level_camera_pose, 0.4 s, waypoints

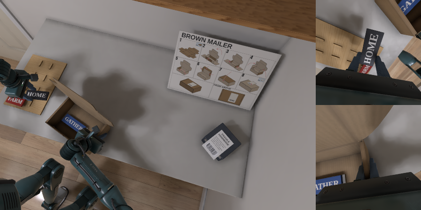R -247 964 223, 32 82 47, 82 0 -57, 9. L -566 886 391, 0 100 0, -10 0 -99, 41. Base. Camera 1792, 0 93 36, 100 0 0
R438741306532582547582500443009 L358721348500600500490500401041 B500500500

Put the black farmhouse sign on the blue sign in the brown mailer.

R438741306532582547583500444006 L366719342499600500448499415032 B500501500
